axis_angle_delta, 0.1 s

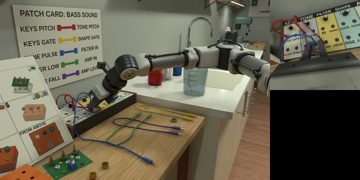R 878 -35 38, 70 -1 -72, -1 -100 0, 22. Base. Camera 339 546 342, 50 -81 -30, -85 -52 0

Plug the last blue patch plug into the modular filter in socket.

position: -0.5 0.0 0.8
base: 0.0 0.0 0.0
